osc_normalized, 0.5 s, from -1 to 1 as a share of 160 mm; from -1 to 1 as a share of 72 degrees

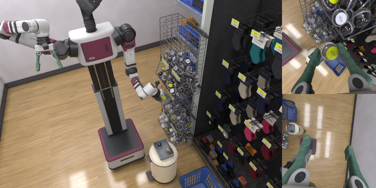R 252 -281 1382, 41 -16 -90, -16 -98 10, 100. L 296 361 908, -15 55 -82, 39 79 46, 48. Camera 1276 -99 1990, -70 21 -69, 36 93 -9

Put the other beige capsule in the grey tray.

[0.000, 0.000, 0.000, 0.000, 0.000, 0.000, -1.00, 0.471, -0.316, -0.401, -0.058, 0.087, -0.415, 0.12]
